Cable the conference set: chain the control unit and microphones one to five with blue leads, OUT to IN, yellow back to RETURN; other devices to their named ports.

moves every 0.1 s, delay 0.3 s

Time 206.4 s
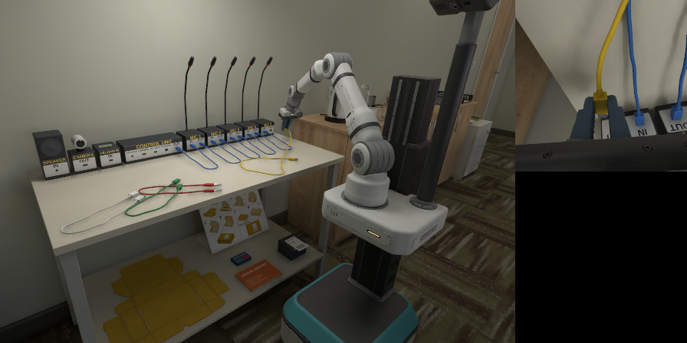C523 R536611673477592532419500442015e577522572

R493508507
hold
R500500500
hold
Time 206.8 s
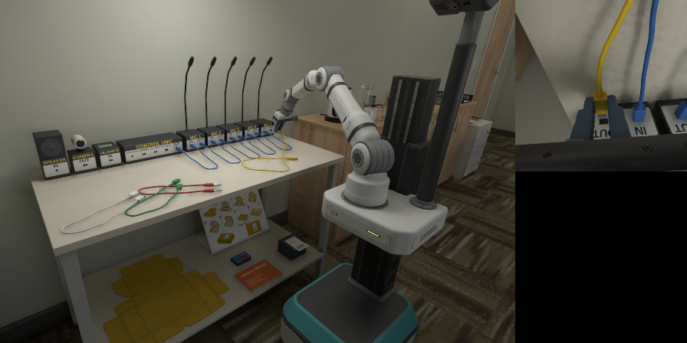C523 R530616680474591532423500437015e574531578

R499500501
R497500504
R494501508
R493501509
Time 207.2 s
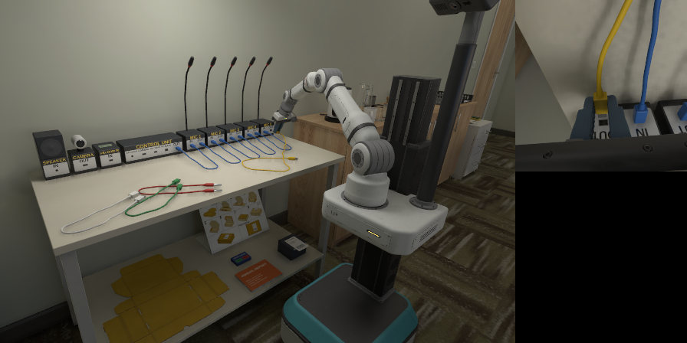C523 R530617681474591532423500437015e574532579

R494500508501499501500
R494499507
R495500506500500500500
hold
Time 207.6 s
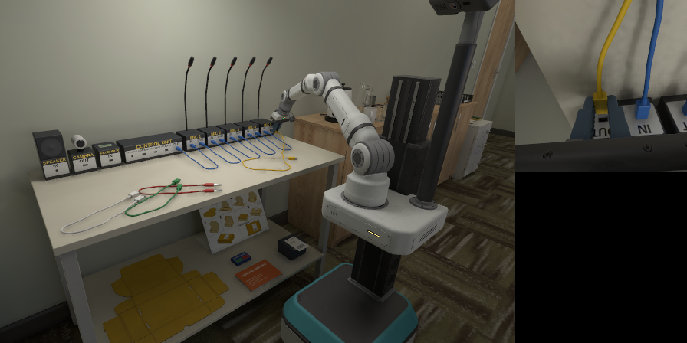C523 R527617684473591533423500436015e573536581

hold
hold
R497500504
R495500506501500501500
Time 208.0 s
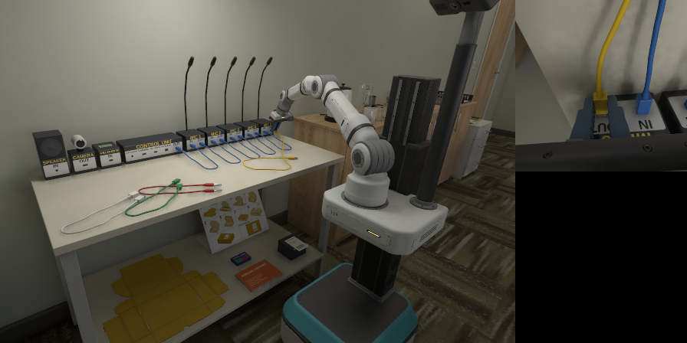C523 R526617685473591532423500436015e572538582

R494500507502500501500
R494500508502500501500
R492500509503500502500
R493500509
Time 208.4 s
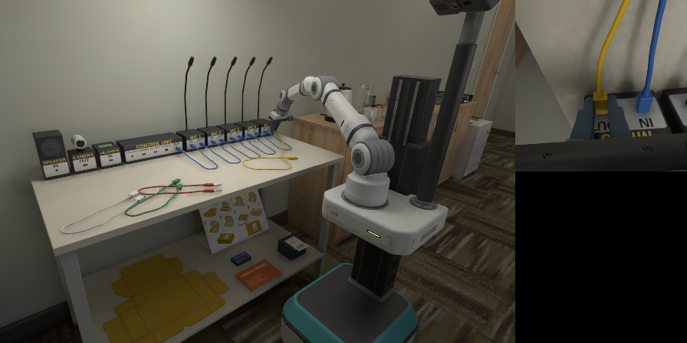C523 R525617686473591532423500436015e572540583

R493500508503500502500
hold
hold
R495500506503500501500
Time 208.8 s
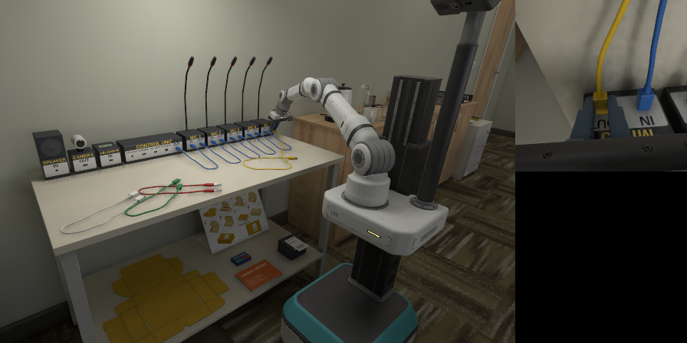C523 R525617687473591532423500436015e571542583

R497500503502500501500
R499499501501500500500
R500499499500500500500
hold
R501499499
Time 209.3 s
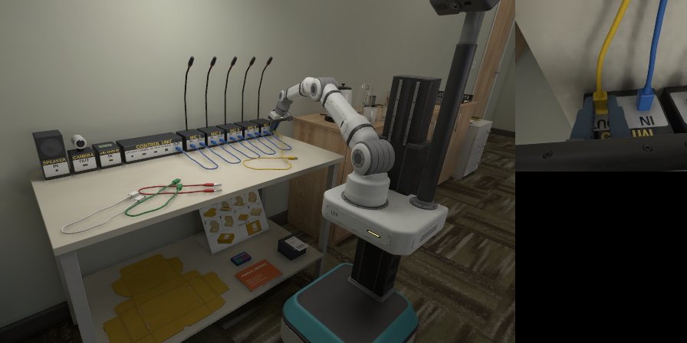C523 R525617687473591533423500436015e571541583

hold
hold
R501499499500500500513
hold
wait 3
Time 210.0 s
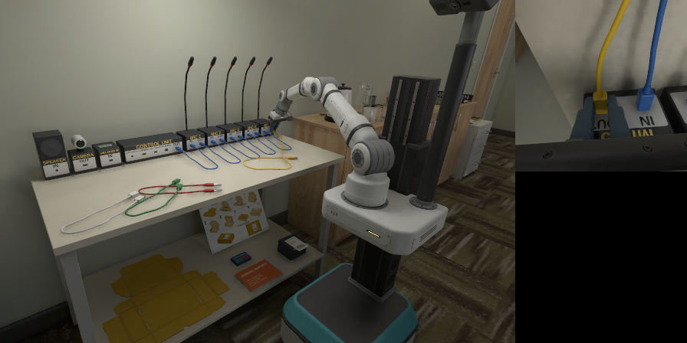C523 R525617687473590533423500436023e571540583

hold
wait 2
R503491496
R507482490
R513474483
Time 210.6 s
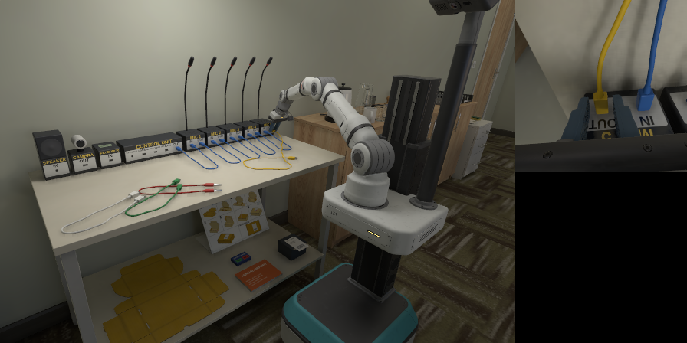C523 R525617687473590533423500436028e572540583

R518473477
R522475472
R522481470
R518488476
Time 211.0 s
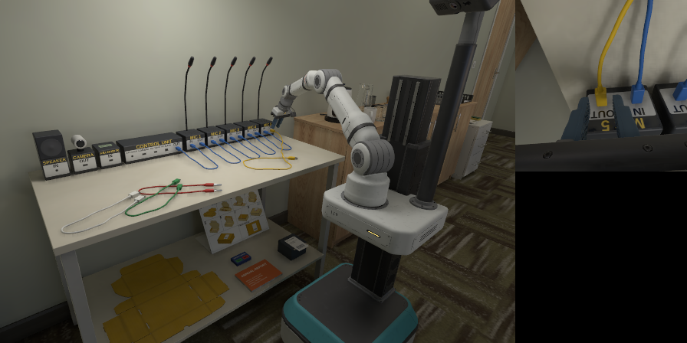C523 R530608681473590533423500436028e575528576

R512492484
R506496492
hold
hold
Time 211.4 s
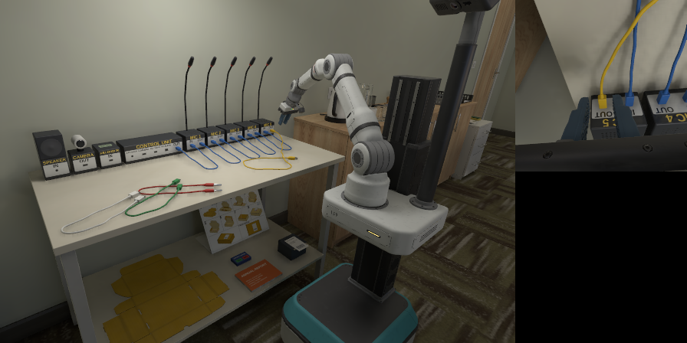C523 R538601670472590533423500436028e580516568

hold
hold
B504500500
B510500500
B518500500
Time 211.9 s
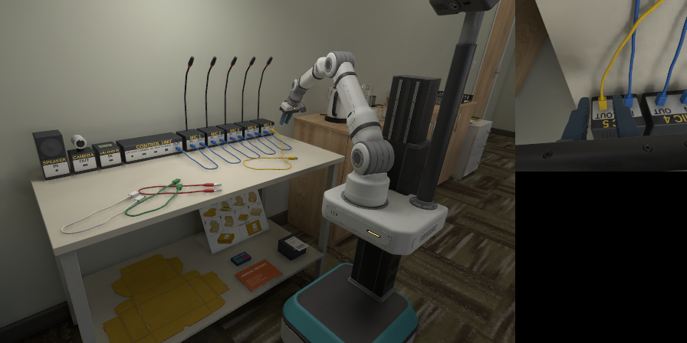C523 R539601670473590533423500436028e581515567

B525500500
B532500500
B538500500
B544500501
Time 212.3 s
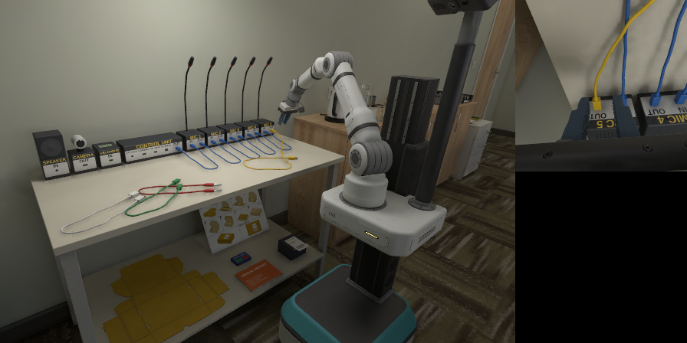C523 R534601666473590533423500436028e575515562

B549500501
B554500501
B558500501
B561500501
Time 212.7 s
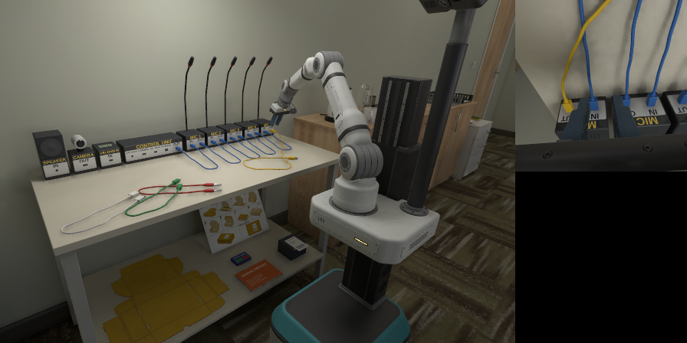C523 R521601655473590533423500436028e561515551

B563500502
B564500502
B564500502
B563501502
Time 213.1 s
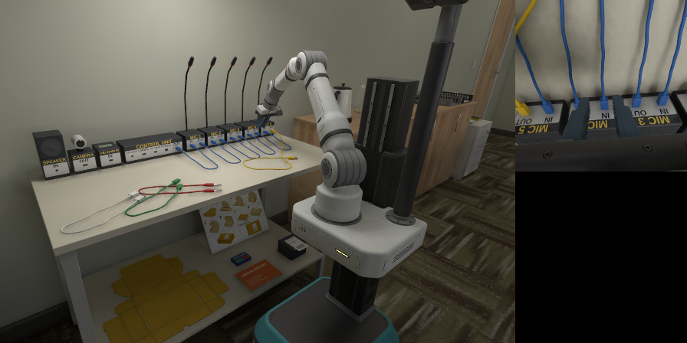C523 R501601639473590533423500436028e541515534

B561501502
B558501502
B555501502
B551501501
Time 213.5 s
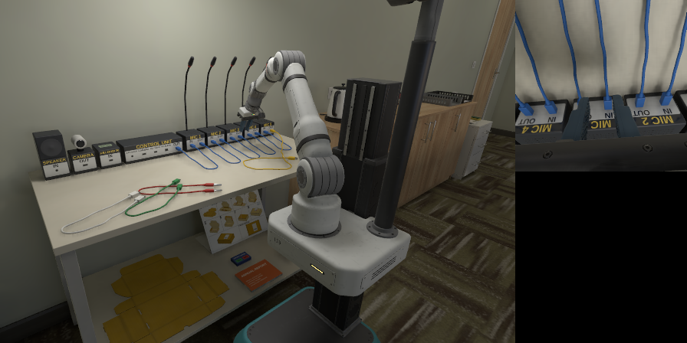C523 R478601619473590533423500436028e520515517

B546500501
B540500500
B534500500
B528500501
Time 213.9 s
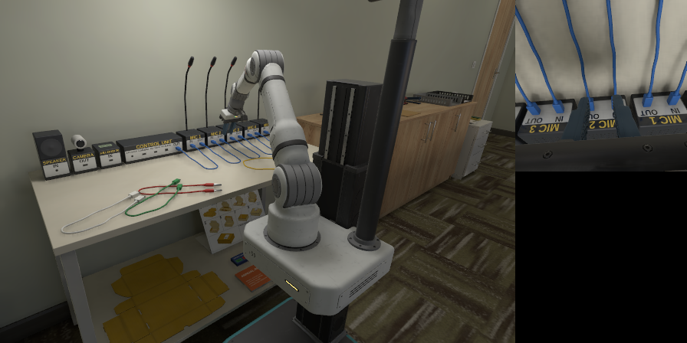C523 R460601605473590533423500436028e503515502

B520500501
B512500501
B505500501
hold
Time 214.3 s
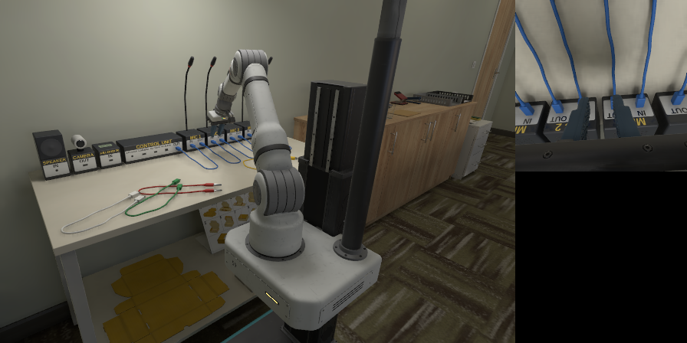C523 R451601597473590533423500436028e493515495

hold
R513498499499496499506 B500500500
R527497497498492498500
R542495496498488498500
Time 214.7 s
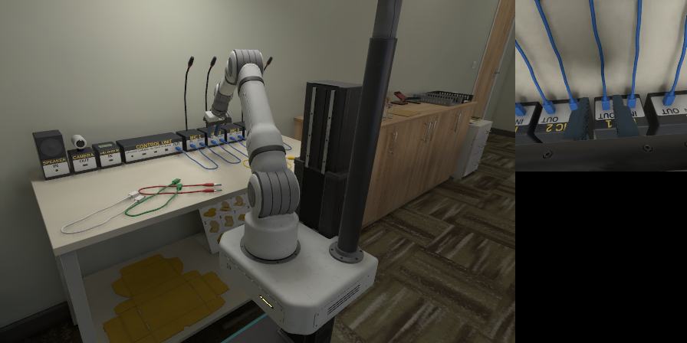C523 R450601596472590533423500436028e492515494

R550495495498485497500
R554494495497484497500
R555494495497484496500
R555494495497484496500
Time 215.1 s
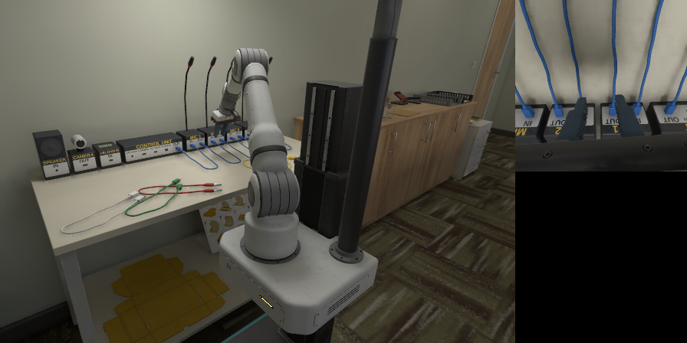C523 R466599595471592525435500424034e500514494

R555494495498484496500
R556494495498484496500
R556494495498483495500
R556494495498483495500
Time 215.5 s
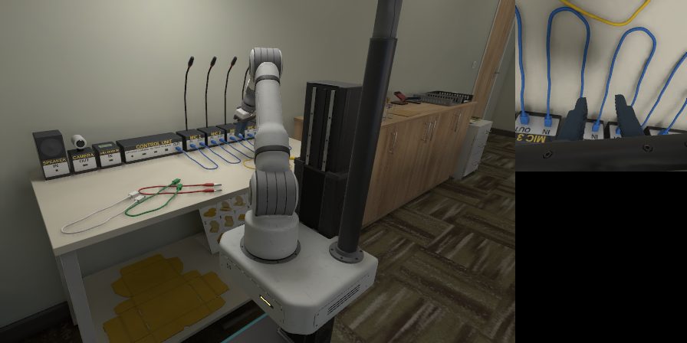C523 R490597594471594515455500411034e511514496

R555495495498484495500
R555495495499484495500
R552494495499485495500
R540496496500489496500
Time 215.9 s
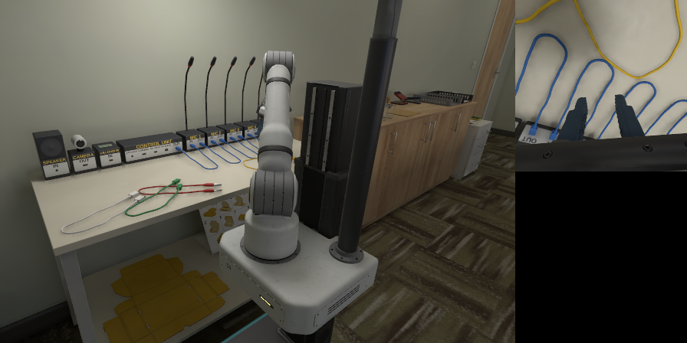C523 R511594592473596506476500403034e521517498

R519498498500494498500
R505499499
hold
hold
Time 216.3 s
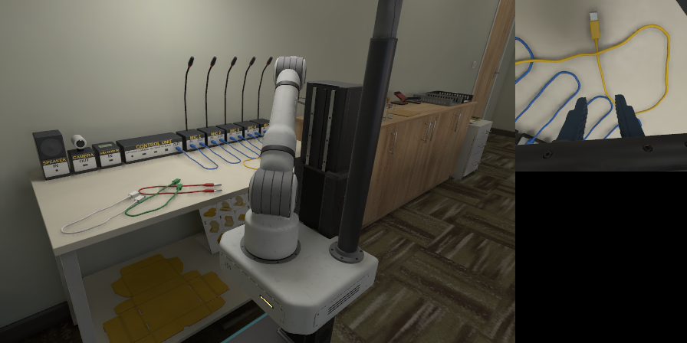C523 R531592591478598501496500400034e527520500

hold
hold
R499500500
hold
R499500500
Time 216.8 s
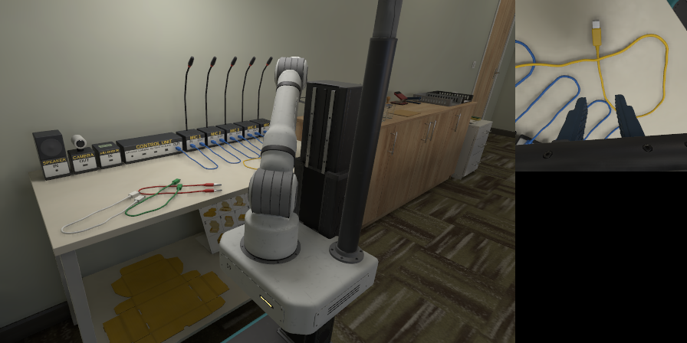C523 R531592591479598501496500400034e527520500

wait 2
R492507500500500500485
R483514500500500499500
R475522501
R470527502500499498500
R470531501
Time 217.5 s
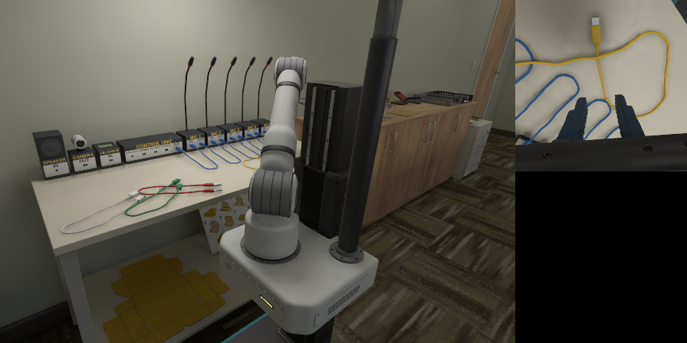C523 R526596591479598501496500400022e526520500

R474530501500500498500
R484525501
R492519501
R498511500
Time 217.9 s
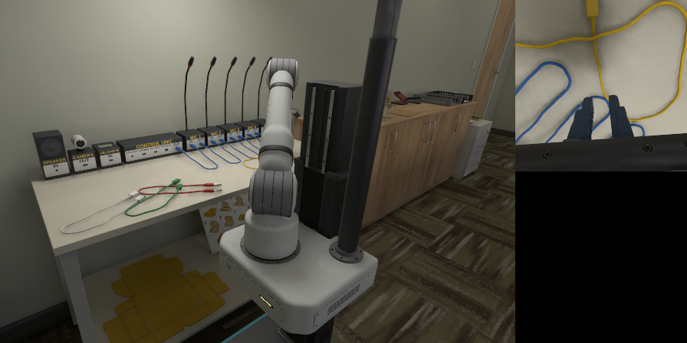C523 R514609591482598500496500400019e520522502

hold
hold
hold
hold
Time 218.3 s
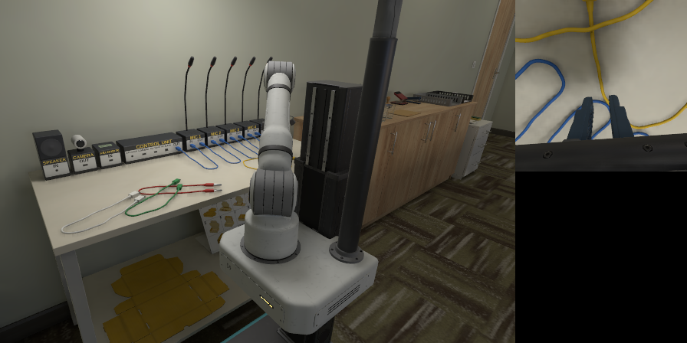C523 R513613591482598501496500400019e519523504

hold
R500499499
hold
R500499500
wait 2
R504508500500497500500
R507516500500494499500
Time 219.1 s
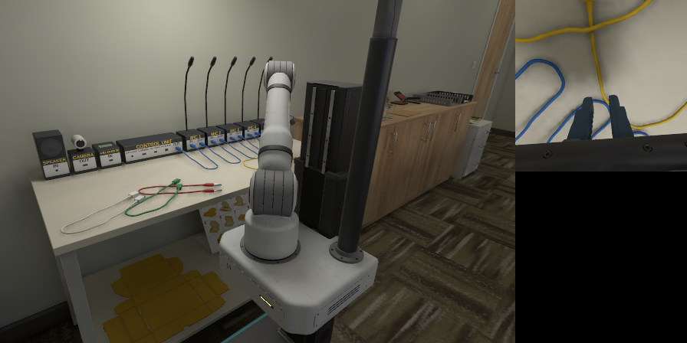C523 R513613591482598501496500400019e519523503

R507520500500494499500
R504519499500496500500
R502516499
R501513500
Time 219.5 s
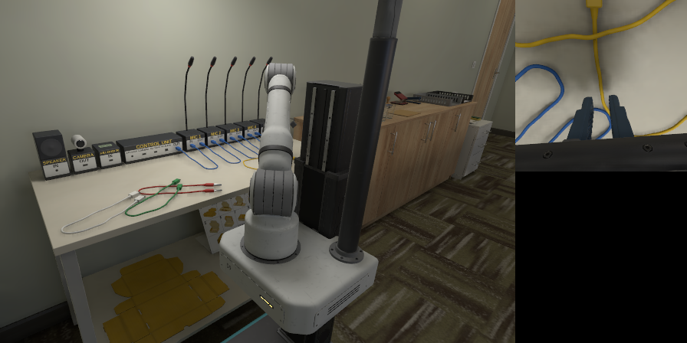C523 R516620591483598499503500400019e520525505

R500507500
hold
hold
R500500500500500500481
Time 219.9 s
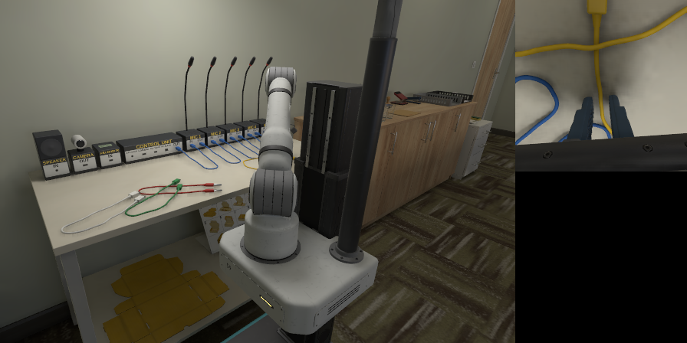C523 R516624591482598499504500400019e520528507

R500500500
hold
hold
hold
hold
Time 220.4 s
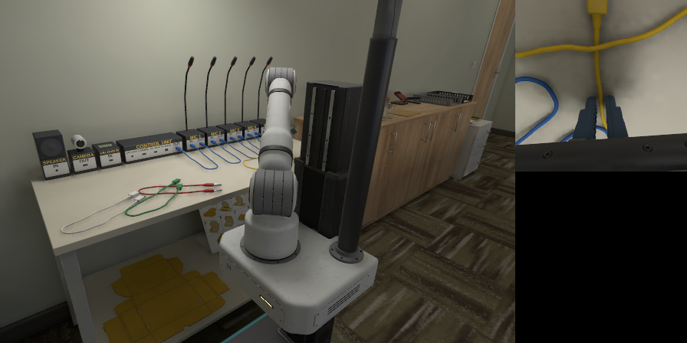C523 R516624591482598499504500400004e520528507

R498499499
R491495495500498500500
R482492489500495500500
R472495481500490499500
R466499475500486500500
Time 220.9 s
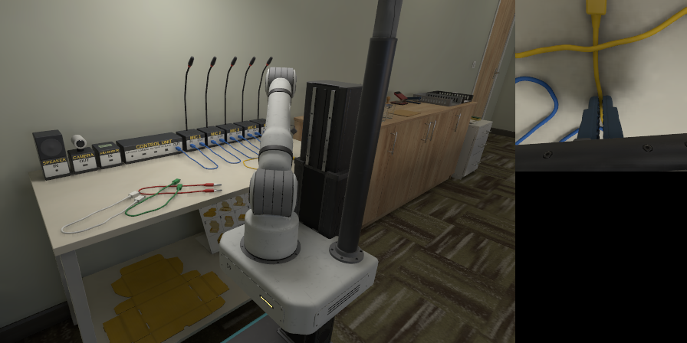C523 R515623590482598499505500400004e519527506

R464501472500484500500
R465500470500484500500
R466500469500485500500
R469501470499486500500
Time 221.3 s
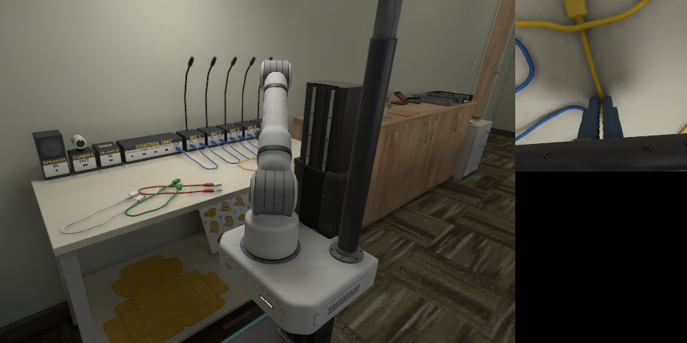C523 R503622582483598497521500402004e513519501

R475501476499489500500
R482500483500492500500
R491499491500496501500
hold
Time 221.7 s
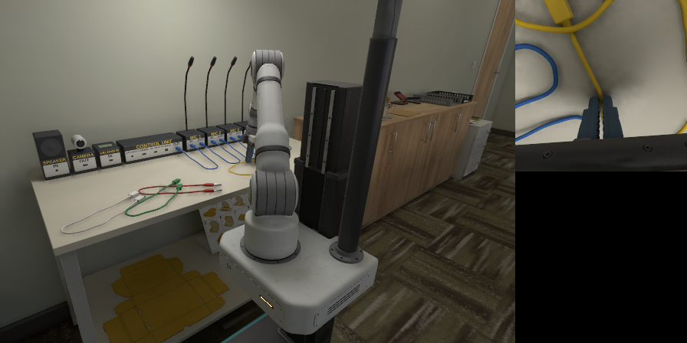C523 R490623569485599493541500409004e506513495

hold
R500500500
hold
hold
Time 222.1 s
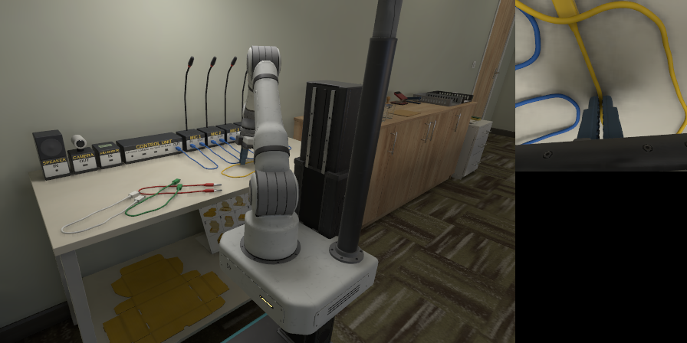C523 R487623566484598492546500411004e505512494

hold
R500500500500500499516
hold
R500500500500500500500
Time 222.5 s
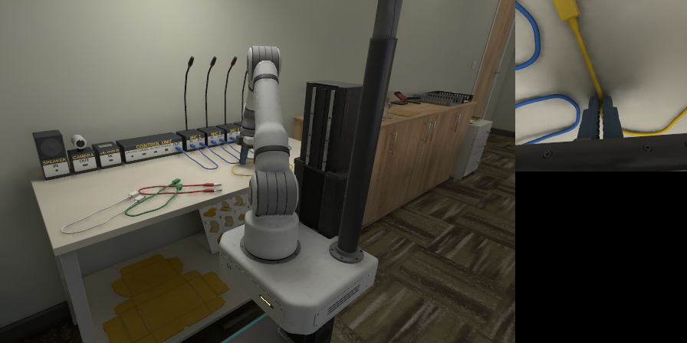C523 R487623565484598492546500411004e505512494

hold
R500498500
R501491500
R503482501
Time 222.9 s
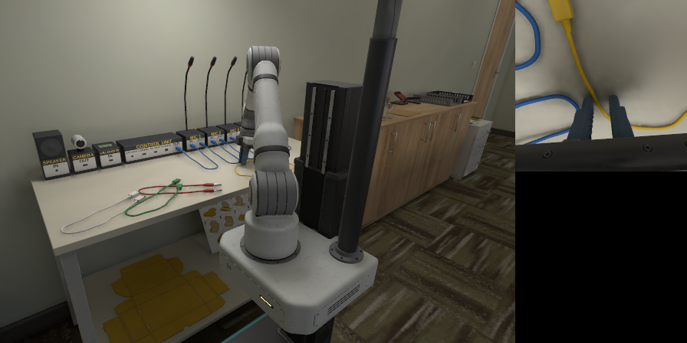C523 R487623566485598492546500411020e505512494

R504474502
R504471502
R504475501
R503482501
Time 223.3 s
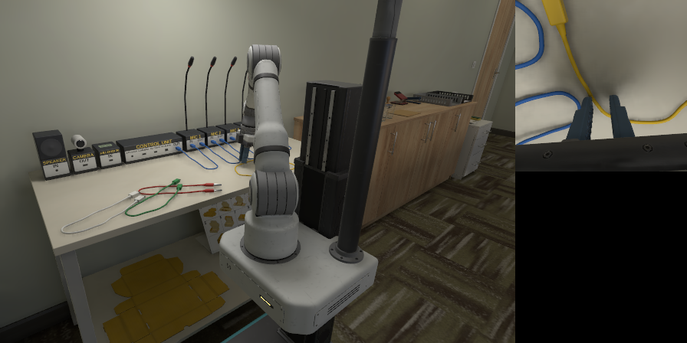C523 R487618566485598492546500411020e506510491

R501491501
hold
hold
R500500500
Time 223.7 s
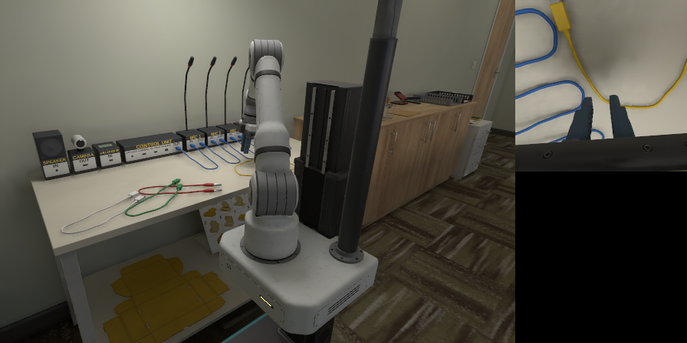C523 R489608567485598492546500411020e507508489

hold
R501500500500501500512
R502500503501508498500
R504500506502517495500
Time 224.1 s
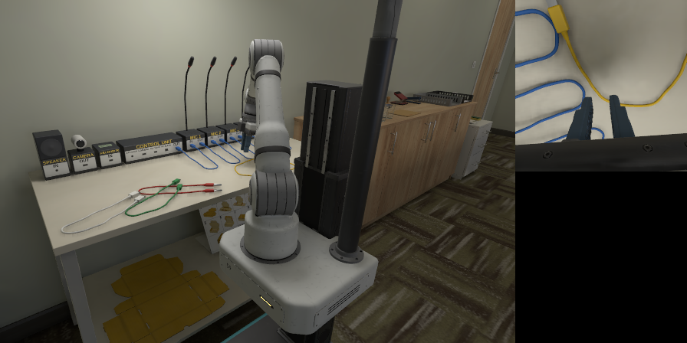C523 R489608567485598492546500411020e507508489

R505499507502526494500
R506499509501533494500
R507500510500536495500
R507501510500537496500
